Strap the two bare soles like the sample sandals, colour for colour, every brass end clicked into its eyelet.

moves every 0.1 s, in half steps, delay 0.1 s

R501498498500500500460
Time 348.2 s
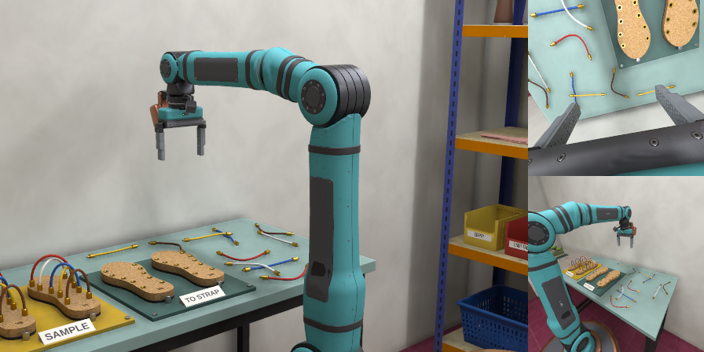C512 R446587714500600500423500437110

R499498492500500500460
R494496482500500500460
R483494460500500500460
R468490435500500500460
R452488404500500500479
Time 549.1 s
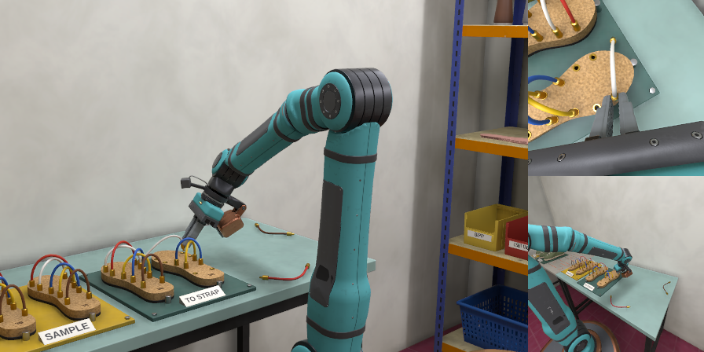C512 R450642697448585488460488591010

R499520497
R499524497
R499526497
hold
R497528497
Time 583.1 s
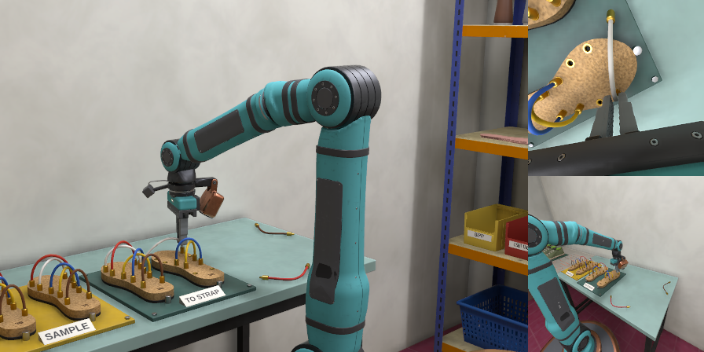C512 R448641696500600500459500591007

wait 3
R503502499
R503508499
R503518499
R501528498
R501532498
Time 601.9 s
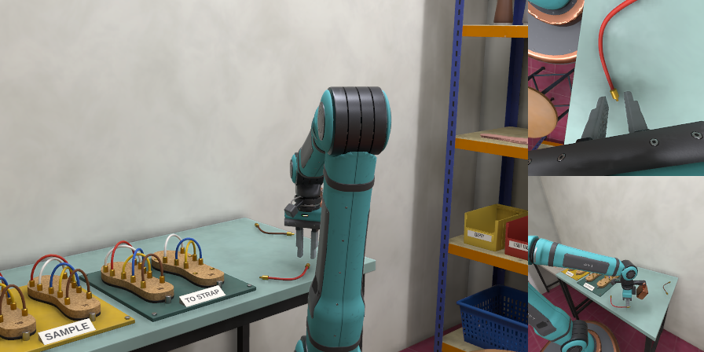C512 R530650694500600500404500529024

R504534499
R502528499
R501520498500494502500
R501512498
hold
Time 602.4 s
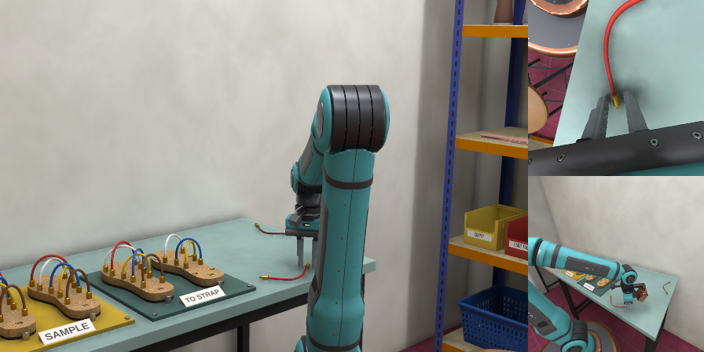C512 R530655694500600500402500522024

R502502500500500500500
hold
R502500500500500500476
R500498498
hold
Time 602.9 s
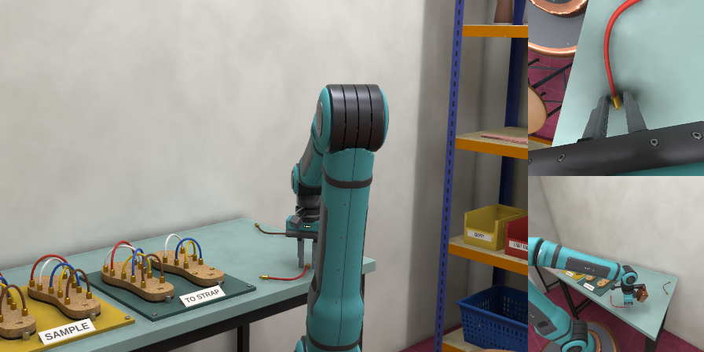C512 R530655694500600500402500521011

hold
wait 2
R502494500500502500500
R502490500500506500500
R505478503500514500500
R506468509500528500500
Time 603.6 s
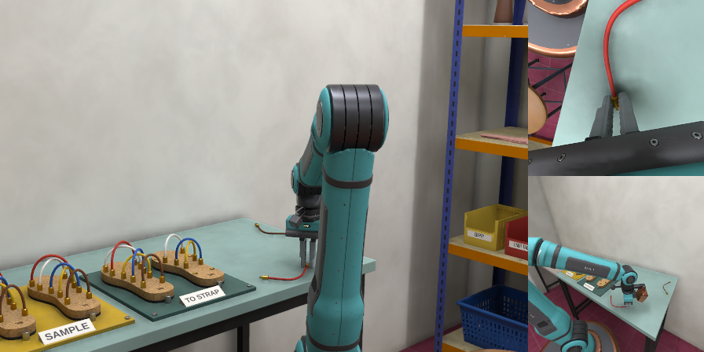C512 R530654694500600500403500523010

R517464527500548500500
R525468545500570500500
R534478560500586500500
R538486568500596500500
R540494569501600497500
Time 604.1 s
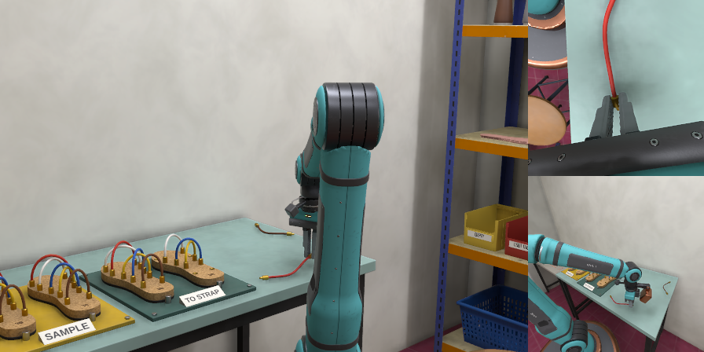C512 R534649701499600500418500557010

R540500570500600497500
R538512567501594499500
R533522559500586500500
R525528541500566500500
R514528523500546500500
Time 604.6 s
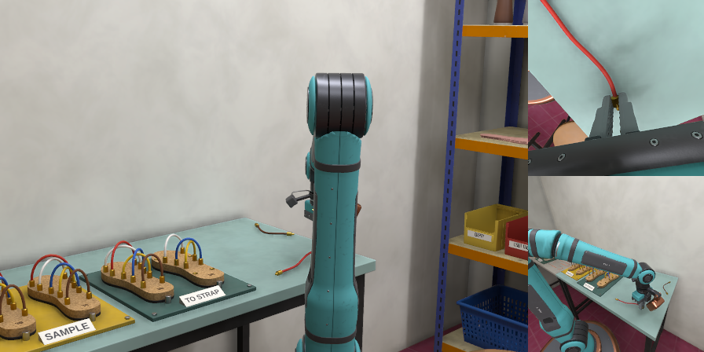C512 R541651714500600500470500596010

R508522509
R501514502502514500500
R500508500
hold
hold
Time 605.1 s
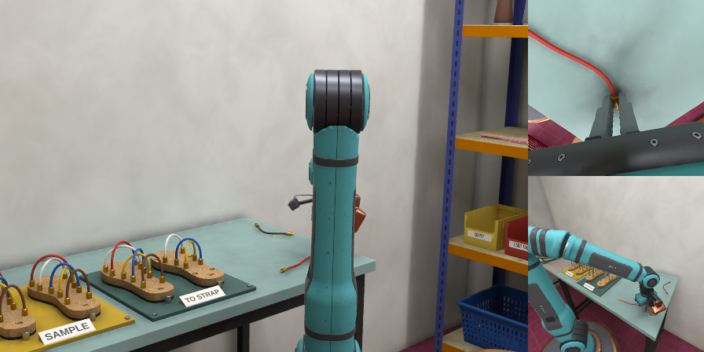C512 R542655716500600500482500598010

hold
hold
R500498498500500500514
hold
hold
hold
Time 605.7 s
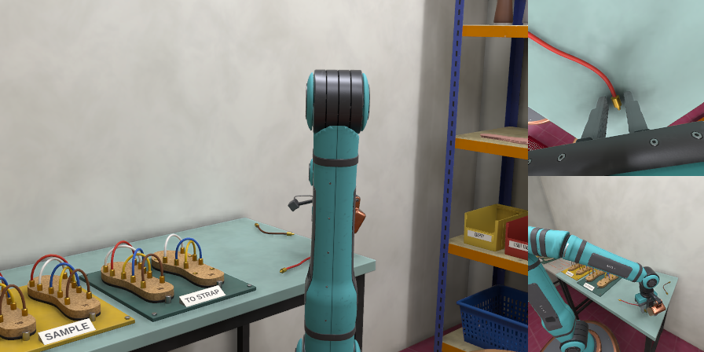C512 R542655716500600500482500598024

R500496498500498498500
R500492498501498494500
R500484498503496482500
R500474498506494469500
R500468498510490449500
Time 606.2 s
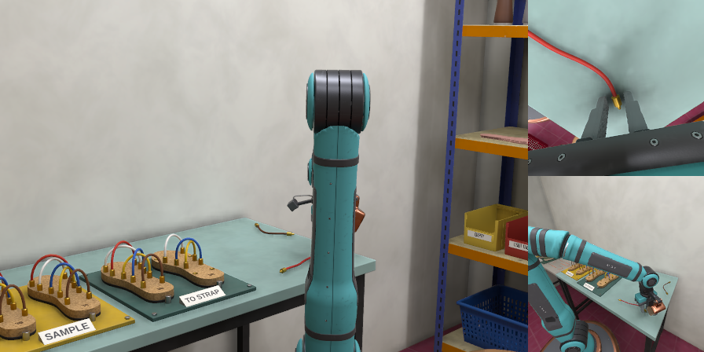C512 R542654716504600501481500598024

R499462496516488432500
R497458495521484419500
R497456497526482412500
R494460499528482414500
R496470501526484422500
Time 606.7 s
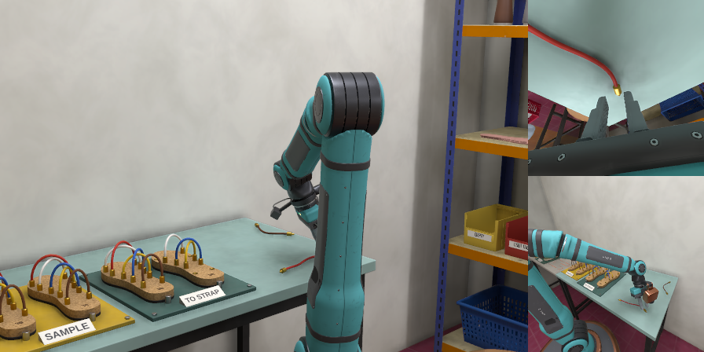C512 R542647715548587513472501596024

R496482501523486438500
R498496499517490455500
R498504499512494472500
R501504498
hold
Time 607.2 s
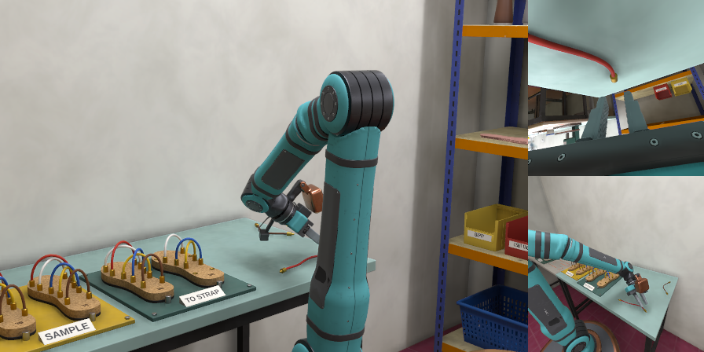C512 R541645715573562527465500594024

hold
hold
hold
R504506501500504500500
R505514504500506500500
R507526505498514499500
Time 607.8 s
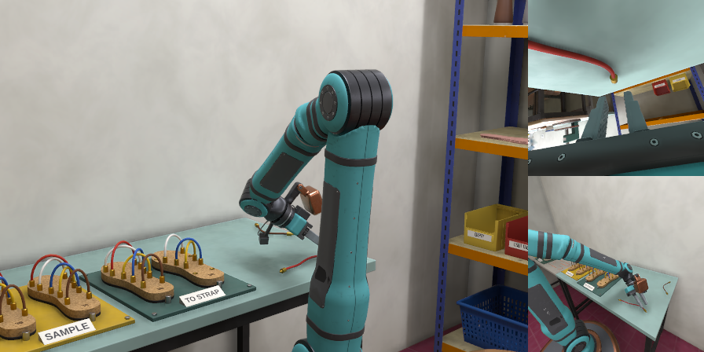C512 R541647715574561526467500594024

R505536504498518499500
R504536501
R502532501500510500500
R501520498
R501512498
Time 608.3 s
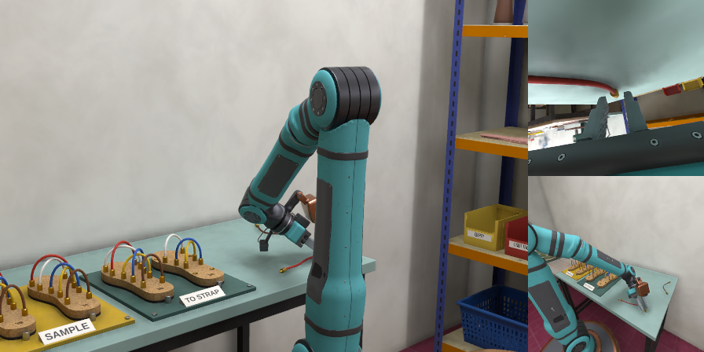C512 R542653716576561520474500597024

hold
hold
hold
R501498498500500500476
hold
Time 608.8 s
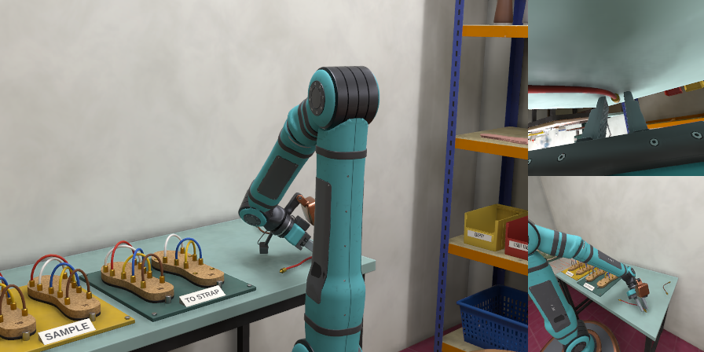C512 R542653716576561520474500597012

hold
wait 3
R501492498
R501484498
R501470498
R501452498499500502500
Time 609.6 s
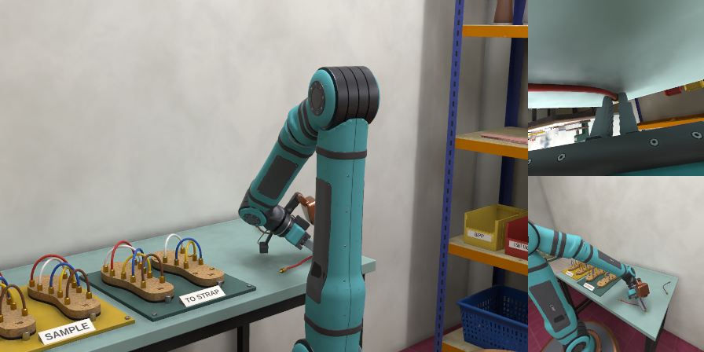C512 R542652716576561520474500597010

R501424498499500504500
R499396498497498510500
R493366496496488515500
R483348493492474521500
R463350490491450524500
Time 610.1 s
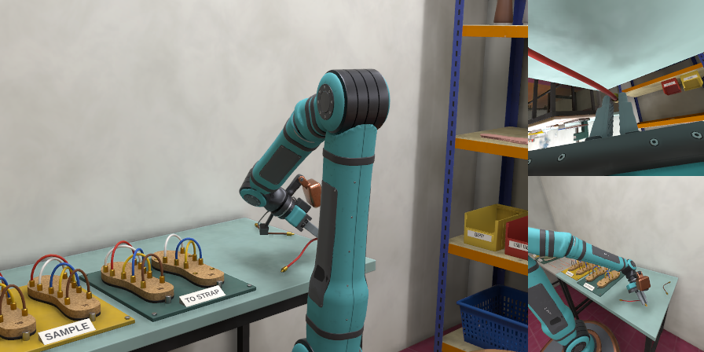C512 R541636716572566521472501596010

R443366488487428527500
R423396488484410526500
R411426487481400524500
R405450488480394520500
R406466490479392519500
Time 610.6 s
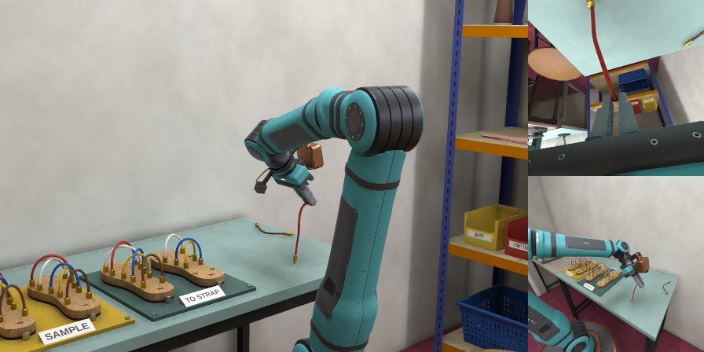C512 R527614714541580543425502566010

R408474493476392516500
R412480493477392513500
R413484495476392509500
R415486495476392505500
R416488495476392500500
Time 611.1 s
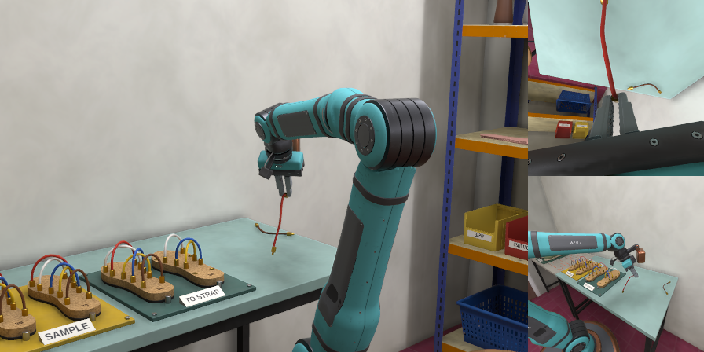C512 R512610712506589546400502509010

R416490496476390497500
R416492494477390493500
R417494494476390489500
R415496494478392486500
R414496495480392483500
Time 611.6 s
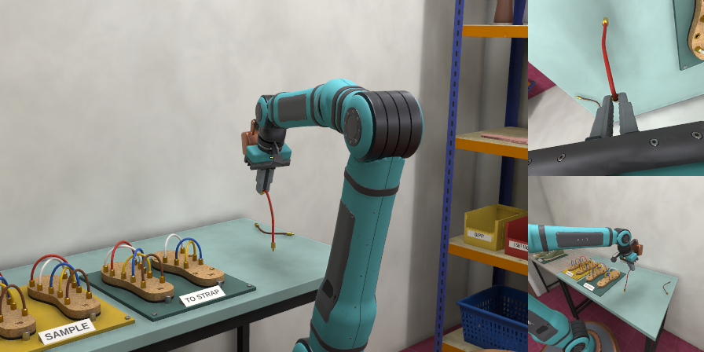C512 R495608711483595525423503436010

R411496494484392482500
R407496493485390481500
R402498492487390477500
R395500491490392476500
R384502491495394472500
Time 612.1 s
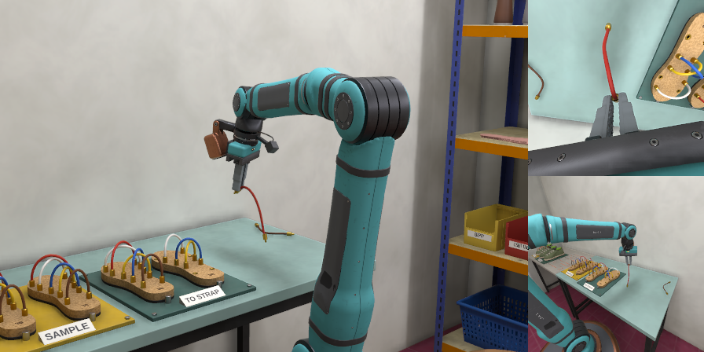C512 R478607710487599505483502401010

R372504489500398474500
R364508488501414476500
R363514487504432480500
R374524487504458484500
R389538487504476489500
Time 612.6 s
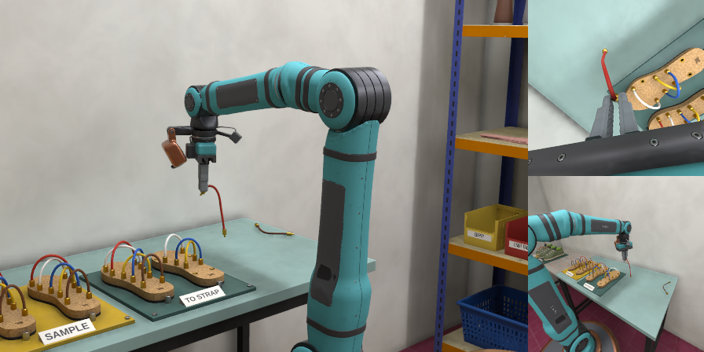C512 R456609709500600502534501406010

R411566486504490491500
R433598484506496487500
R454628480514500469500
R468644468524500447500
R472624439533500431500
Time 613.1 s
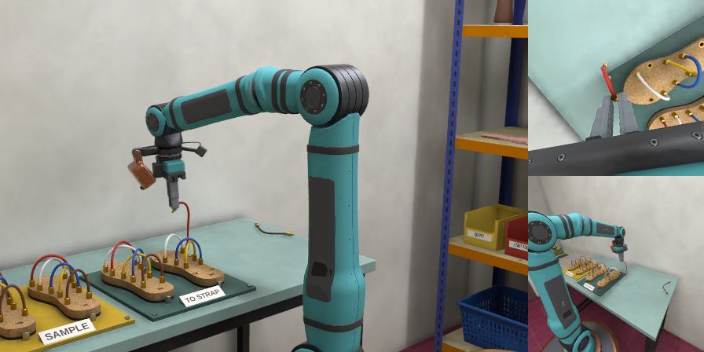C512 R441624706512599506541501409010

R470592410536500424500
R470552397534500434500
R472526397526500448500
R479512416517500466500
R483506435509500480500
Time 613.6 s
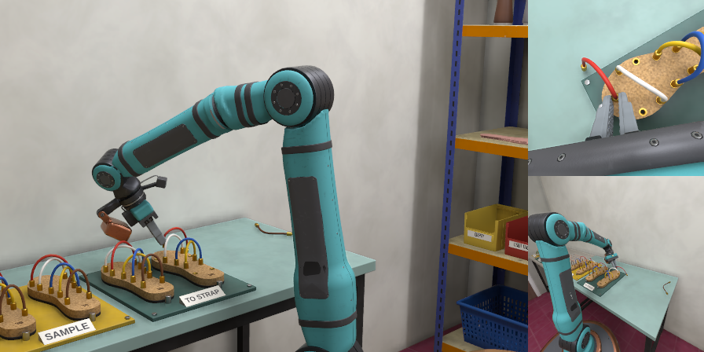C512 R435640690551582525541502409010

R489502456
R493502473
hold
hold
R502498496500502500500
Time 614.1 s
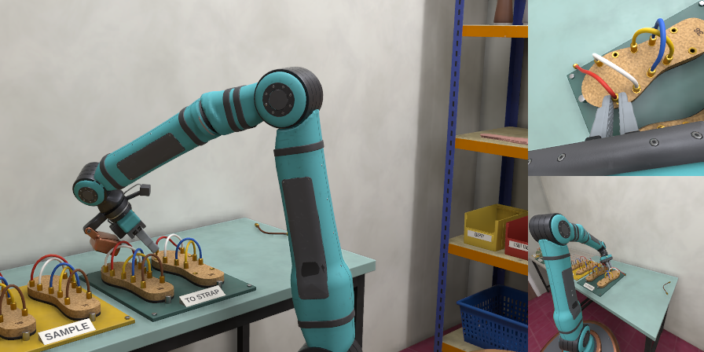C512 R433641683556578527542502409010

hold
hold
R503496499500500500500
hold
hold
hold
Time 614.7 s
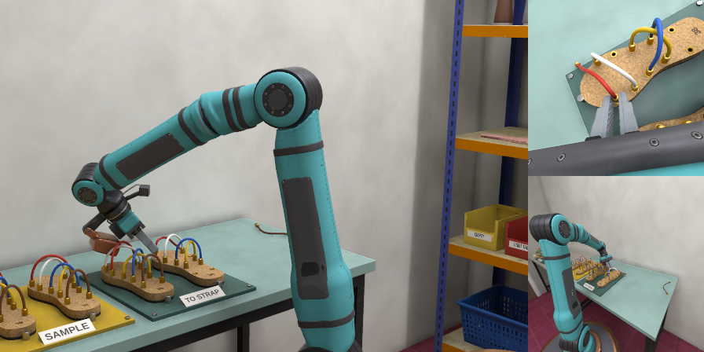C512 R433641683557578527541502409010

R504496502
hold
hold
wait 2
R503502499
R503508499501500498500
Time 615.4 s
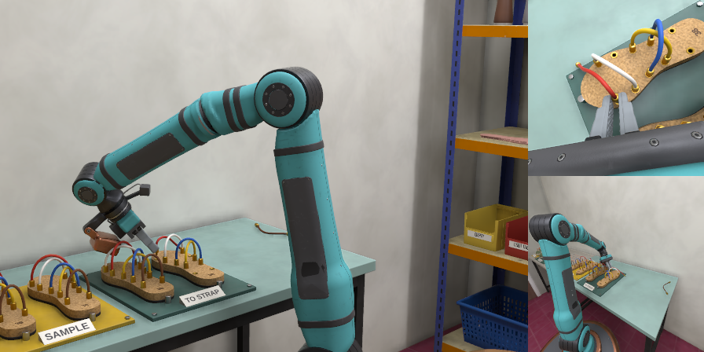C512 R433640683557578527541502409010

R503512499
R503514499
R503516499
R504518500
R504518500
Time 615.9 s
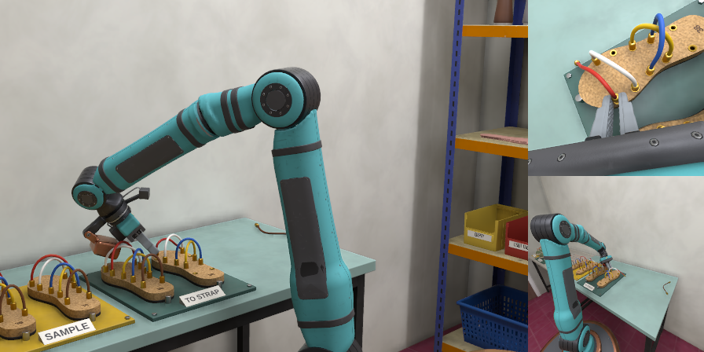C512 R433643683557577527541502409010

R504520500
R504520500497500501500
R505520502
R505522502
R505522502
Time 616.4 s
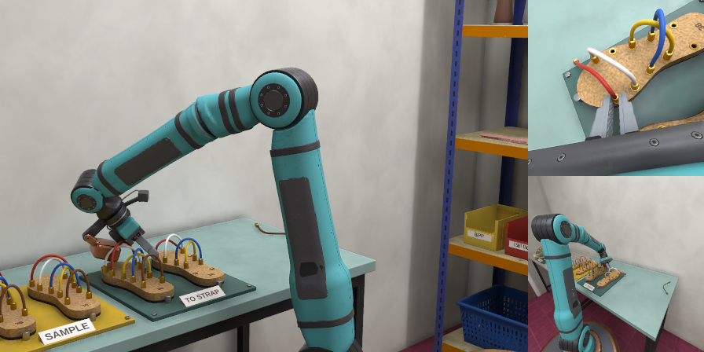C512 R433644683558576528541501409010

R505524502
hold
R505524502
R507526503
hold
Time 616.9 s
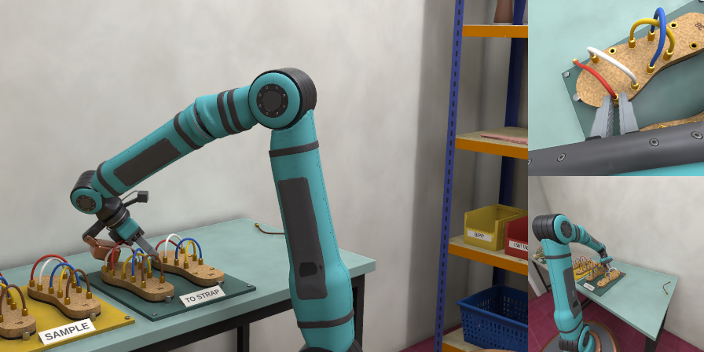C512 R433644683559576527541501409010

R507526503
hold
hold
hold
hold
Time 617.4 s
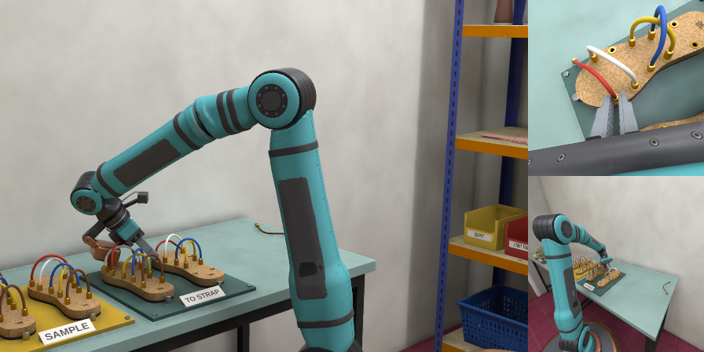C512 R433645683559576527541501409010

R506514501
R504506500
R504500500
R504494500
hold
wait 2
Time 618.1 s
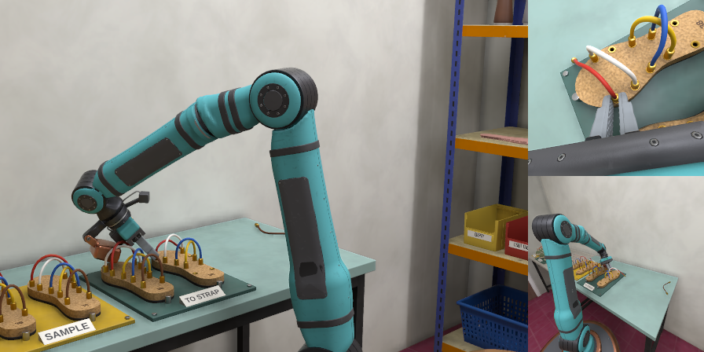C512 R433645683557578526541501409010

R502492501500500500514
hold
R502494501
hold
R503498499
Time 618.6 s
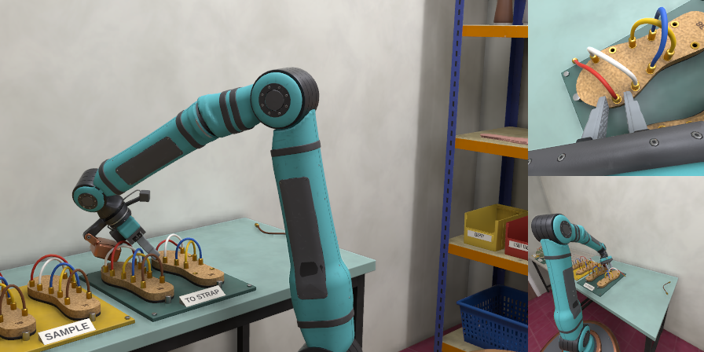C512 R433644683557578526541501409024

R501494498500504500500
R495488496499508502500
R488476492499522508500
R484464491497538512500
R488450497496560520500
R496442505495578526500
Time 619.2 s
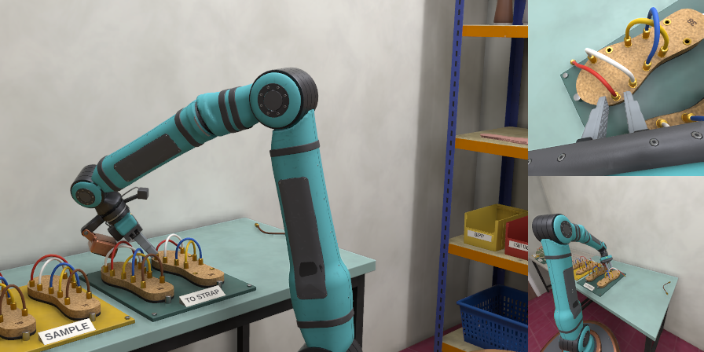C512 R431641682557580519530501405024

R511448522498592531500
R523460534501598533500
R531474543505602532500
R533484547509602533500
R534488547514602532500
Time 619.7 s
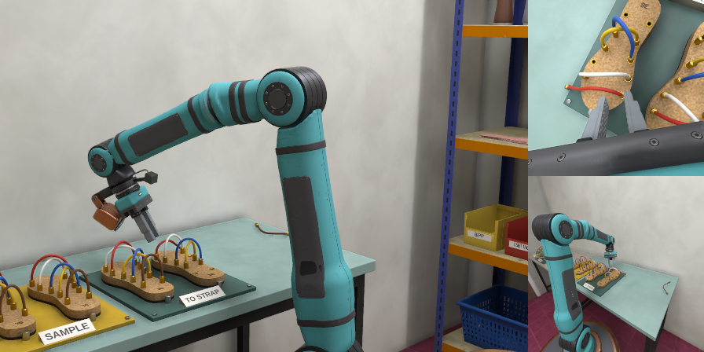C512 R434633688539591486464501407024

R533492547518602530500
R532494546523602526500
R533496548527602523500
R532496547529600519500
R533496549531600516500
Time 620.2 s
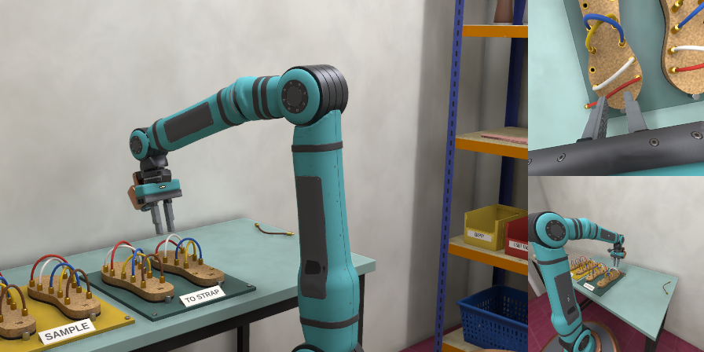C512 R439633696514597482417501444024

R535498548532600512500
R535500551534602508500
R533512548534602503500
R531524544534598498500
R522538532530588496500
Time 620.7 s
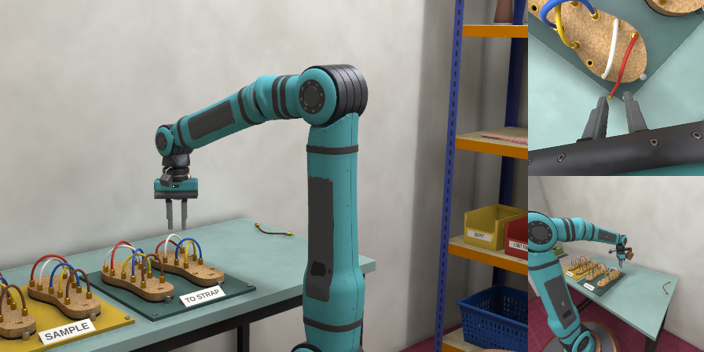C512 R446634706501600501401501514024

R515546520525574492500
R507542511517554493500
R504534505511536496500
hold
hold
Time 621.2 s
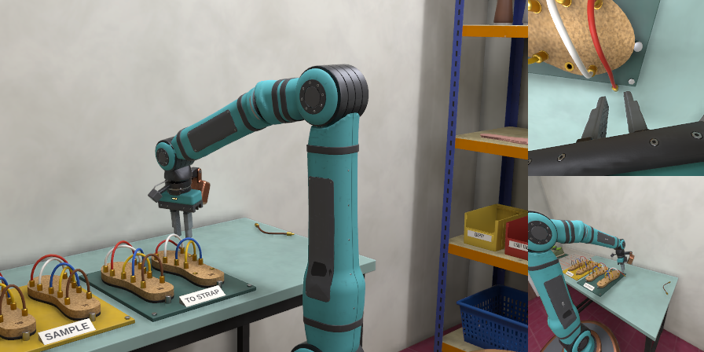C512 R447641709506599511412500547024

R502502499502504499500
hold
hold
hold
R503506498500498500500
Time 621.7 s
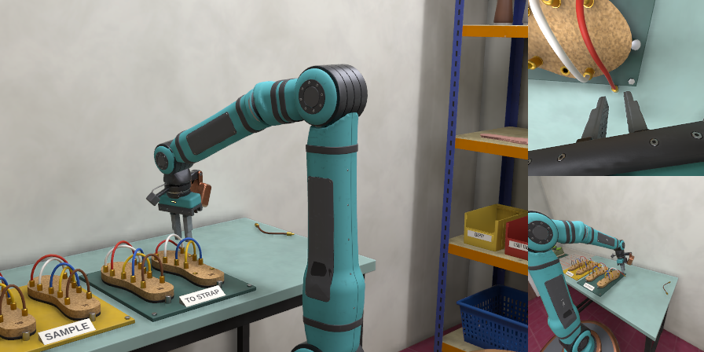C512 R448642709507599512413500550024

R506518499500496500500
R508536502498494501500
R507548505497492504500
R506550506
R505542504
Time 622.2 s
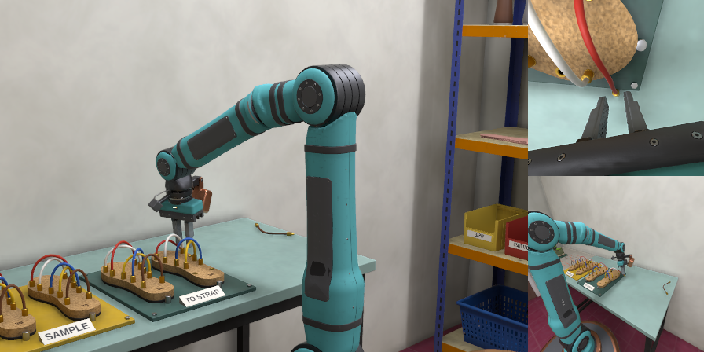C512 R448648710506599511411500547024

R504528503
R503516501
hold
hold
hold
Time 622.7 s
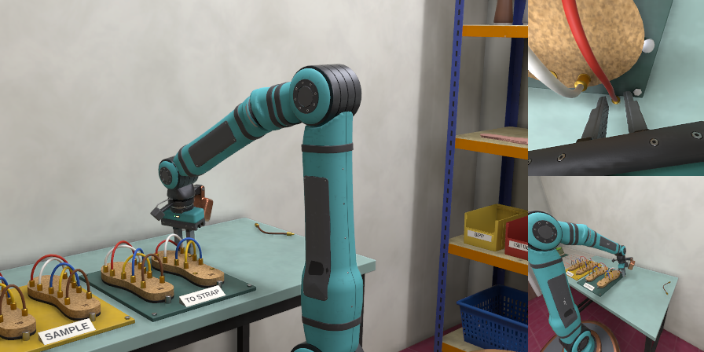C512 R449652710505599511411500546024

R502498499500500500476
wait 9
R499498498
hold
hold
R501494497
R501488497496504502500
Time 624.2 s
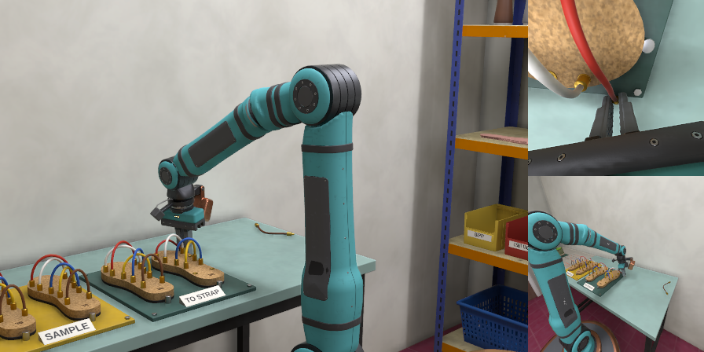C512 R449652710505599511411500546010

R501468493490510507500
R502448487480520513500
R511432465466536525500
R516426440452550537500
R524426421446562549500
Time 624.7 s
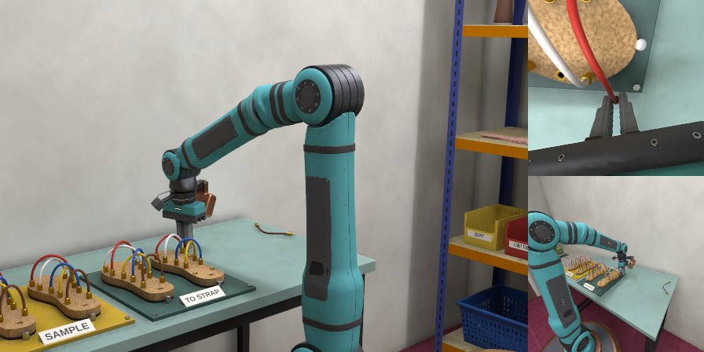C512 R449645707499600500417499556010

R523428413445566558500
R523452416449566560500
R519478425456562561500
R514506447469548549500
R508522469480534534500
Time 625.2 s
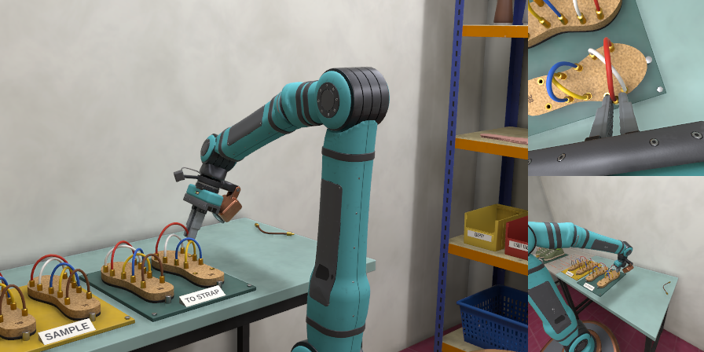C512 R454636691454586476451498587010

R504524489491520520500
R502520496495510511500
R501512498
hold
hold
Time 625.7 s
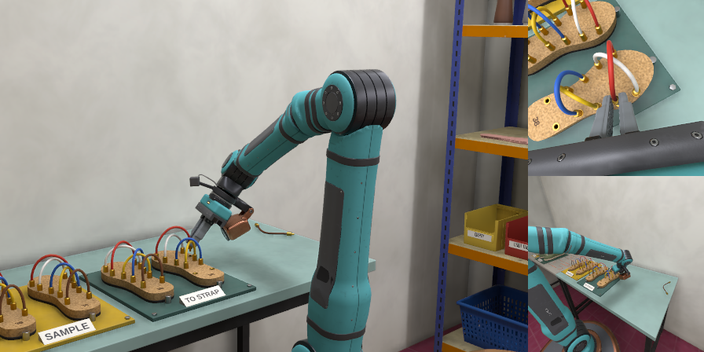C512 R454640690445580477459498591010

hold
hold
R503504499
R504508500499500502500
R504512500
R503514499
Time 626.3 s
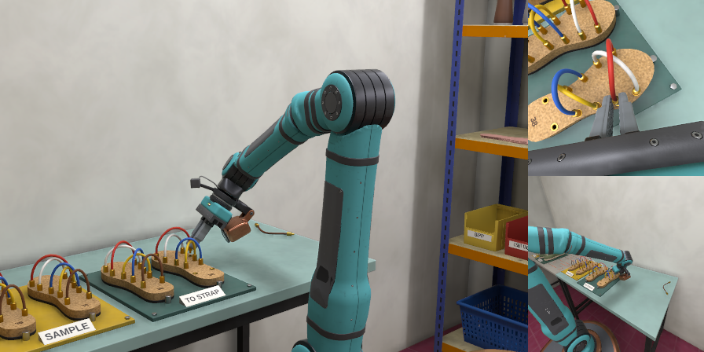C512 R454641690444580477459498591010

R501516498
R499518497
R499518497
R499520497
R499522497
